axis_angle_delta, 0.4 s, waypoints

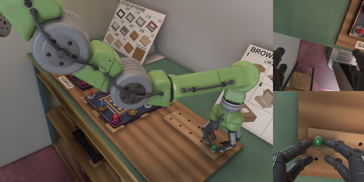R 531 -458 49, 0 0 -100, -5 100 0, 24, tips 18 -20 147, 18 20 146, -18 20 146, -18 -20 146. L 336 457 168, 0 0 -100, 17 -99 0, 126, tips 18 74 147, 18 -74 147, -18 -74 147, -18 74 147. Base. Camera -29 -627 584, 59 59 -56, 73 -68 5

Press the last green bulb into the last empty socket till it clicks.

right position: 0.0 0.0 -0.1; rotation: -0.20 -0.20 0.96 0.9; gripper: 1.6; thumb: 0.0 0.5 0.0; index: 0.0 -0.5 0.0; middle: 0.0 -0.5 0.0; ring: 0.0 0.4 0.0
left position: 0.0 0.1 0.0; rotation: -1.00 -0.08 -0.01 0.1
base: 0.0 0.0 0.0
